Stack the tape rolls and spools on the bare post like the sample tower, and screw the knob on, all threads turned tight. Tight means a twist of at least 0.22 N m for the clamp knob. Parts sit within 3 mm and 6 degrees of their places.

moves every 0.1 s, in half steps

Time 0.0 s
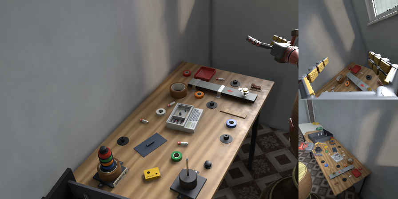C537 R604663555464507593588534532132e681568503

R503498500
B504502500
B512508500
R498498501 B523516500
B532522500
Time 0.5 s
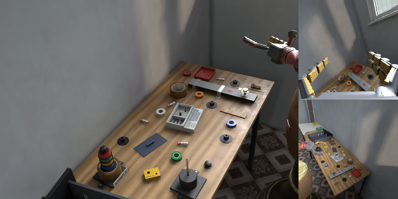C537 R598662552464507593588535532132e676569500

B537525500
B535524500
B529520500
B520513500
hold
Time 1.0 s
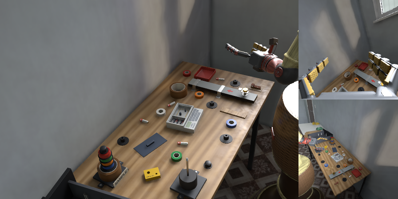C537 R579663544464506593589534532132e658568492

hold
hold
hold
hold
hold
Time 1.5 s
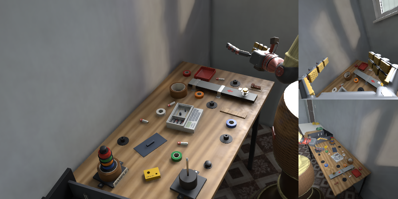C537 R580663544464507593588534532132e657569492

hold
hold
R502496503
R495494509
R487492515
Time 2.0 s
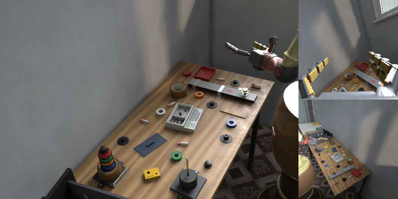C537 R579662545464506593588534532132e657568492

R478494524495502496500
R470496533487502493492
R458498543477502487500
R449500552469500483500
R438502561467500483500
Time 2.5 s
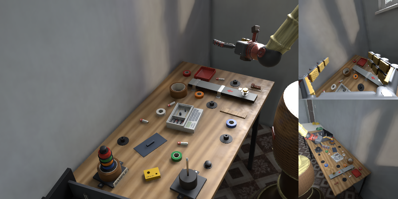C537 R567662557467527591592529525127e657564491

R432506566467498483500
R432510566465498481500
R436512565465500481500
R438514561464500483500
R441518558464498483500
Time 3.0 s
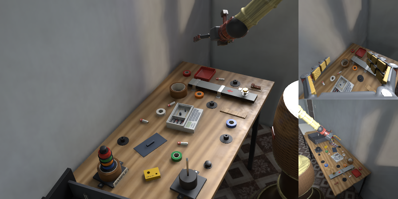C537 R549667574476559577597519516124e643558494

R446520555467498483500
R449524552468498482500
R451528548468498482500
R453532544467498483500
R456534542467498483500
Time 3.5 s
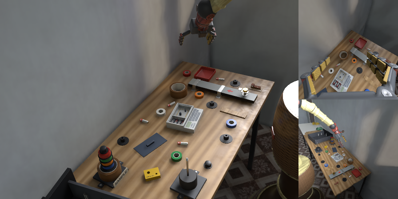C537 R535675587488583554599506513124e621556508

R461538541469498483500
R458552540479498489500
R453564544489498496500
R455576543
R459586539500500500500
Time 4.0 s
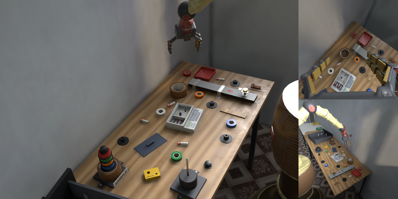C537 R522693599495591541599499514124e601568524

R466594531
R470596526
R479600519
R485602514
R492598506
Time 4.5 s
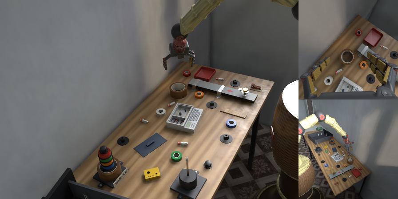C537 R515721607495591541599499513124e586585535

R494588502
R498566497
R501544494
R502524496
R503514498501500502500
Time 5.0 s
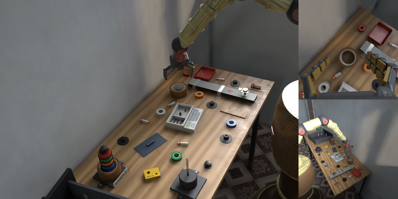C537 R514735607495591542599499514124e580596539

hold
R502500496
hold
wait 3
R503494498
R504492495
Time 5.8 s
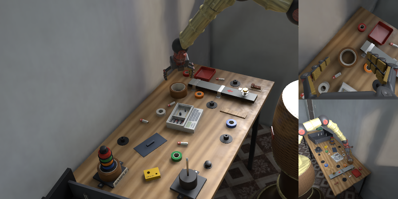C537 R514736607494591542599500514124e579597539

hold
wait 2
R502496499
hold
hold
R503506498
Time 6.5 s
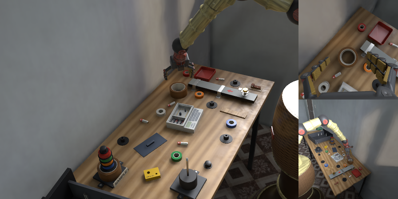C537 R514736606494591542599500514124e580596539

R500520497
R499540498
R498554501
R500558503
R501554504
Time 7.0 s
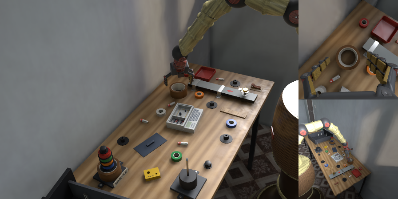C537 R514748607495591542599499513124e576605541

R501544504
R501534504
R501520504
R503512500
R502502499
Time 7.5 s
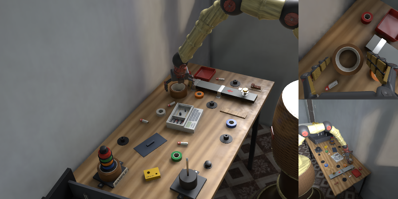C537 R513757609495591542599500514124e573612544

hold
hold
R502496499500500500469
hold
hold
hold
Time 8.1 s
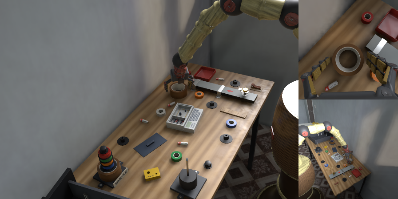C537 R513757609495591542599500514122e573612544

hold
hold
hold
hold
hold
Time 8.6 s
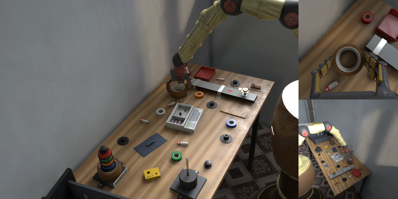C537 R513757609494591542599500514101e573612544

hold
R503496498500500500490
hold
hold
hold
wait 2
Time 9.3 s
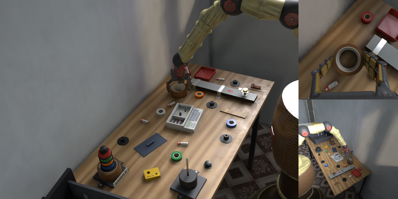C537 R514757609495591542599500514100e573612544

R500484497
R500470497
R501442494
R503422488
R502402476500498500500
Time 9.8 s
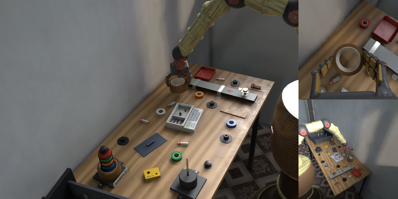C537 R513744607494591542599500514100e576604542

R502394463500496500500
R499396450500494500500
R499404437500492500500
R500416422500490497500
R498426410499486498500
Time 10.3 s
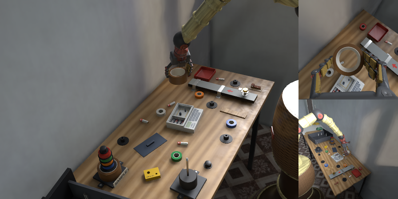C537 R513720591491590542598500522100e585584529

R498440400499480498500
R499452394499476498500
R500464389499472498500
R499470387498470501500
R499478387498470501500
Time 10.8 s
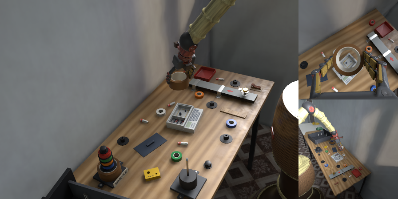C537 R513709562481590538590500544100e594572513

R500484386499472498500
R500492386499472498500
R499496384497470500500
R499498384497470500500
R499498384499470498500
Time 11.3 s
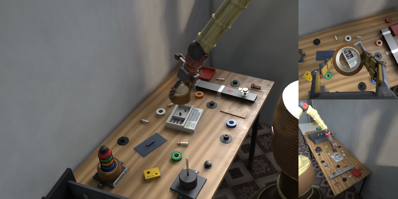C537 R512708532472591532575499566100e599566501

R499498384497470500500
R500498386498470501500
R500498386498470501500
R500498386497470500500
R500498386497468500500
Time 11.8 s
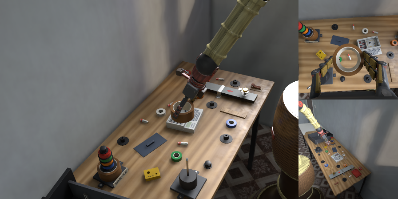C537 R511708501465591523554499584100e603564489

R500500386499468498500
R500500386499468498500
R500498386497468500500
R500498386497468500500
R500500389497466500500
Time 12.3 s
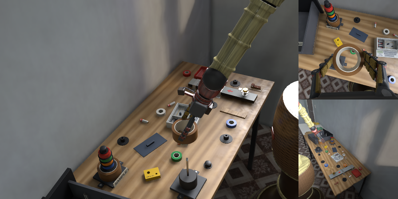C537 R511708470460591513527499596100e604564479

R500504396498470501500
R500508409498476501500
R502510430497482500500
R503512452497488500500
R503514475
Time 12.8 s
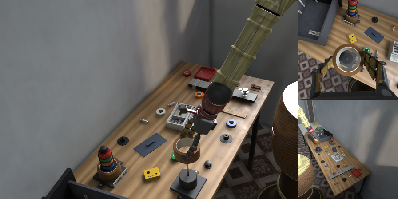C537 R511712450459591505510499599100e601566471

R503508490498498501500
R503502498
hold
hold
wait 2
R504498505
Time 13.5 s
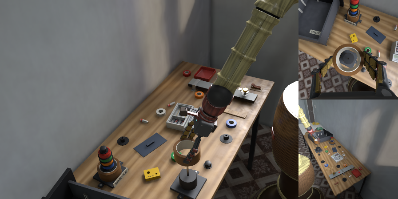C537 R511713449458591504510500600100e600567470

hold
R502496503
hold
hold
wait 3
R502506503
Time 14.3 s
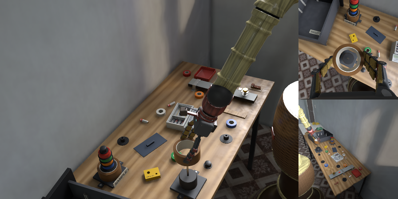C537 R511713450458591504510500600100e600567471

R502520503
R503542500
R502560499
R502580499
R502588499
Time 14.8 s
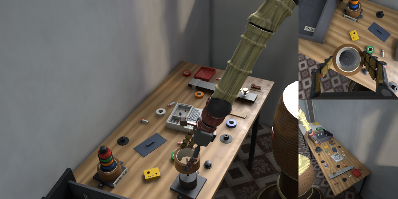C537 R510727449459591504510500600100e594577468

R503580500
R503564500
R503554500
R504548502
R504542502
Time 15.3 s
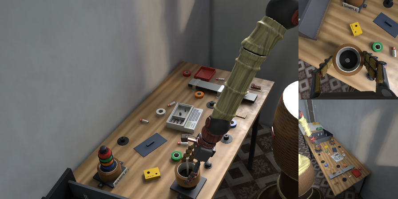C537 R510746449458591504510500600100e591594467

R503534500
R503522500
R502512503
hold
hold
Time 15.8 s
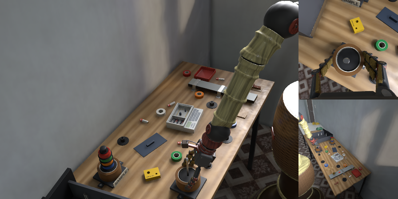C537 R510752449458591504510500600100e590600467

R501496502
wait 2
R501498502
R501502502
R501504502
R501504502
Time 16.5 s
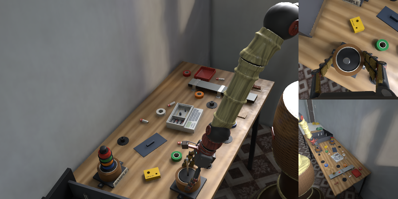C537 R510754449458591504510500600100e590601466

R501504502
R501504502
R503496500
hold
R502496503
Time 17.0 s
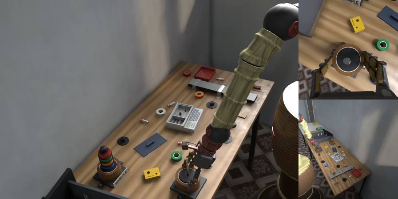C537 R510754449458591504510500600100e590601466

hold
hold
hold
R501496502500500500517
hold
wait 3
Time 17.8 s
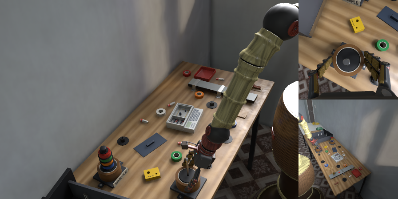C537 R510754449458591504510500600112e590601466

hold
hold
hold
R504486502
R504472502
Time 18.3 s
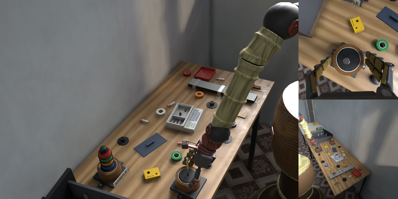C537 R510752449458591504510500600118e590601466

R501448502
R504428502
R504406502
R508396501500500497500
R516400501499500493500
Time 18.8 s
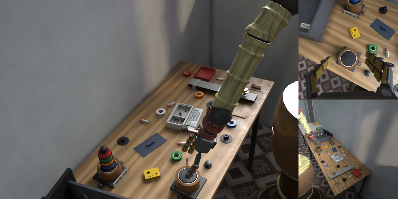C537 R511730449459591504510500600118e593582468

R521416501499500488500
R521436501499500488500
R518454501501500492500
R514470502501500494500
R508480501
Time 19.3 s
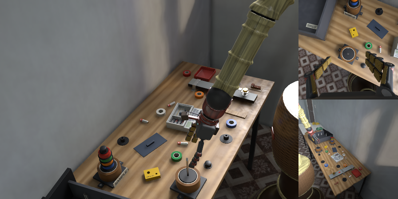C537 R515717449465594504510500600117e596567469

R505488504499500498500
R504494502
hold
hold
hold
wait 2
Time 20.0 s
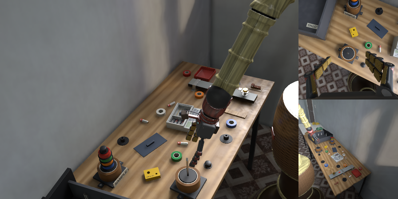C537 R515716449466594503510500600118e596566469

R495494509500502500500
R483490518500504500500
R467490533500508500500
R452494550501512502460
R438496563501514502460
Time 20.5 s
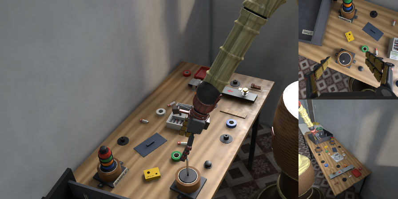C537 R507715457466594506517500599118e593567472

R428496574500514503460
R422496576501516504500
R422500576502516503500
R424500574502516503500
R425502576502514506460
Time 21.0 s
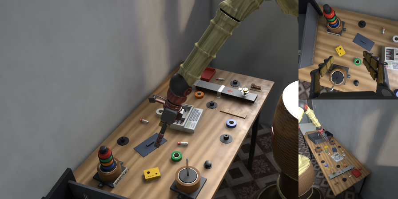C537 R485716477466594511531500595099e581574480

R425506576502512506460
R425510576501512504460
R424514574502512503460
R424516574504512505468
R424520574502512506500
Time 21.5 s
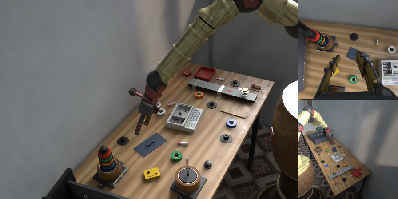C537 R463721497465592516541499591053e568586488

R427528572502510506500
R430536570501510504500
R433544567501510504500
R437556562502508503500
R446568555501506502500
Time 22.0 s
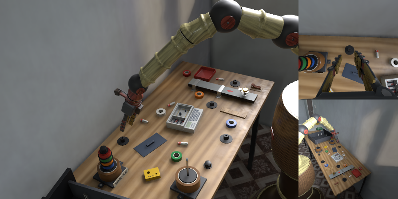C537 R445734515466592519549499587044e555605496

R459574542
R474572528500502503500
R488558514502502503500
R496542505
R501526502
